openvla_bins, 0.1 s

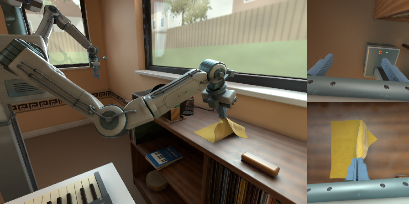R 279 53 634, 40 75 53, 61 21 -76, 2. L -466 -210 1304, 3 95 30, 53 24 -82, 110. Camera 355, -3 -95 -30

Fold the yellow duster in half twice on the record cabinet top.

120 131 136 129 129 129 1 128 128 128 128 128 128 255
